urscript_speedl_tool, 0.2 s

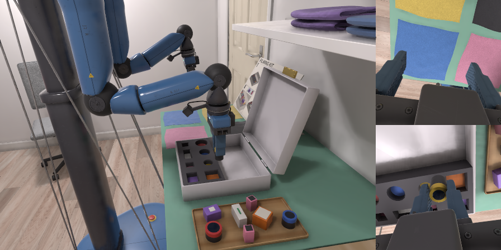R 71 392 644, 1 100 -1, 12 -1 -99, 26. L 2 315 1169, 10 99 1, 12 0 -99, 94. Base. Camera 517, -3 43 90, 100 6 0

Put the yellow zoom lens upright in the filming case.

speedl(in_tool([-0.074, -0.082, 0.013, 0.00, 0.00, 0.00]), a=5) # right
rq_move(195) # right
speedl(in_tool([0.000, 0.000, 0.000, 0.00, 0.00, 0.00]), a=5) # left
rq_move(0) # left
set_base([0.000, 0.000, 0.00])
